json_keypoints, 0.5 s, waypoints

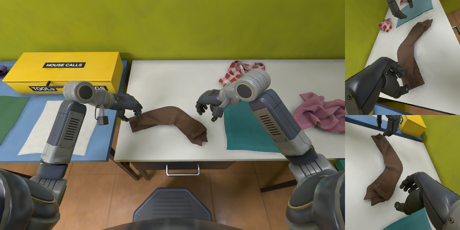R 428 -138 879, -11 -11 -99, 70 70 -15, 40, tips 15 19 125, 21 75 125, 4 74 125, -13 75 122, -28 77 109. L 444 172 838, -1 2 -100, -48 88 2, 28, tips 15 -25 124, 21 -68 125, 4 -68 125, -12 -69 122, -28 -71 109. Base. Head 0 58. Camera 102 0 1404, 53 0 -85, 0 -100 0
{"right": {"points": [441.0, -124.8, 997.5, 407.2, -159.2, 883.5, 449.0, -117.0, 874.3], "thumb": [14.8, 19.2, 124.7], "index": [21.4, 74.5, 125.4], "middle": [4.2, 74.2, 125.4], "ring": [-12.9, 75.2, 121.8], "little": [-27.8, 76.9, 109.1]}, "left": {"points": [444.5, 169.0, 957.9, 432.2, 192.9, 838.5, 455.2, 150.4, 837.4], "thumb": [14.8, -25.1, 124.5], "index": [20.8, -68.4, 125.4], "middle": [4.1, -68.3, 125.2], "ring": [-12.3, -69.3, 121.8], "little": [-27.8, -71.1, 109.0]}, "base": [0.0, 0.0, 0.000], "head": [-0.001, 1.012]}

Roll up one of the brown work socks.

{"right": {"points": [402.1, -211.4, 1008.3, 380.4, -233.0, 888.4, 422.8, -190.2, 888.1], "thumb": [14.9, 19.3, 124.7], "index": [21.4, 74.6, 125.3], "middle": [4.3, 74.9, 125.4], "ring": [-13.0, 75.4, 121.9], "little": [-27.7, 77.1, 109.0]}, "left": {"points": [445.3, 160.6, 944.5, 436.4, 186.7, 825.3, 452.5, 141.7, 823.8], "thumb": [15.0, -25.0, 124.4], "index": [20.7, -68.6, 125.4], "middle": [4.1, -68.3, 125.3], "ring": [-12.3, -69.3, 121.9], "little": [-27.7, -71.3, 109.0]}, "base": [-0.1, -0.1, 0.000], "head": [0.001, 1.012]}
